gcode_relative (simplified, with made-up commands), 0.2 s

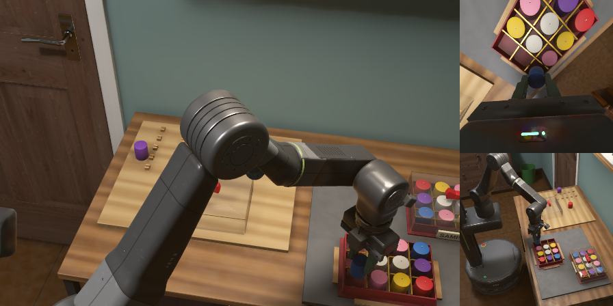R 386 -473 106, 0 0 -100, -70 -71 -1, 34. Base. Camera -354 -319 1066, 72 12 -68, 18 -98 1

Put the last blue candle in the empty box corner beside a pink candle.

G91 G1 X-1.0 Y-1.1 Z-3.0 A0.0 B0.0 C0.0 S24.5
